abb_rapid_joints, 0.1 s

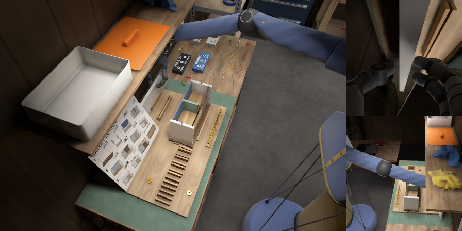R joints 87 36 -128 39 -27 64 -44, 1023 -461 165, 12 66 -74, -99 17 -1, 30, tips 0 -27 176, 15 26 178, -15 25 178. Torso joints 903. Base. Camera 660 635 1332, 14 -59 -79, -98 -21 -1
MoveAbsJ [87.2,36.2,-128.0,38.5,-27.4,64.3,-44.1], vmax, fine, tool0;
g_MoveTo 30.3;
Set_thumb [0.0,-27.4,176.5];
Set_index [15.2,25.8,178.3];
Set_middle [-15.2,25.2,177.9];
Set_torso [903.0];
Set_base [0.0,0.0,0.0];

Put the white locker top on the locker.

MoveAbsJ [86.2,35.2,-127.6,37.8,-27.3,64.0,-43.6], vmax, fine, tool0;
g_MoveTo 30.0;
Set_thumb [0.0,-27.1,177.2];
Set_index [15.2,25.1,178.3];
Set_middle [-15.2,25.9,178.6];
